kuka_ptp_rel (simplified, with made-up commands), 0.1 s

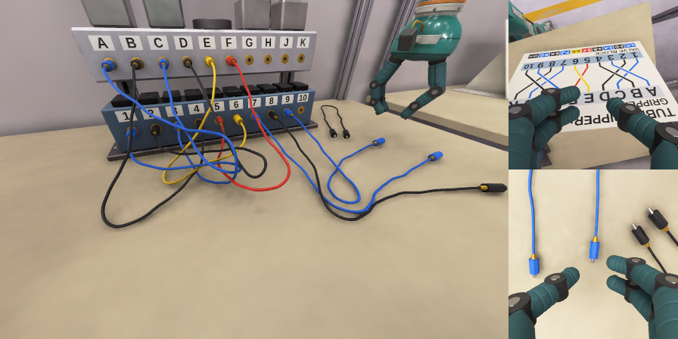R joints 96 88 -100 95 104 -70 4, 448 -435 83, -1 0 -100, 95 31 -1, 27, tips 0 -23 145, 12 22 147, -12 21 147. L joints 88 118 -46 109 122 -115 -83, 264 454 362, -1 1 -100, 30 95 1, 27, tips 0 22 146, 12 -21 147, -12 -21 147. Torso joints 478. Base. Head -20 35. Camera 190 -30 199, 77 -28 -58, -34 -94 0

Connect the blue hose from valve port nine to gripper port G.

R: PTP_REL {A1 -0.77, A2 -0.37, A3 -0.13, A4 -0.12, A5 -0.30, A6 0.88, A7 0.10}
L: GRIP(26.6)
